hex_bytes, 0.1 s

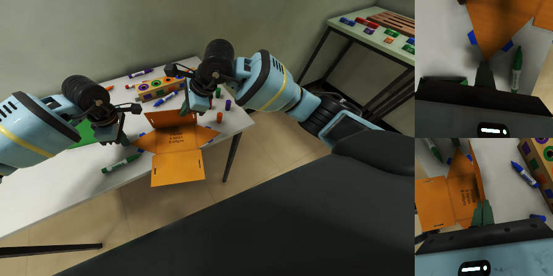R -78 380 346, -49 87 9, -14 -18 97, 1. L -280 457 278, -2 100 -1, 13 -1 -99, 0. Base. Camera 469, 0 84 54, 100 0 0

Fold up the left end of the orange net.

800800800800800800FFF80A7FF7C2800800800FFF800800800
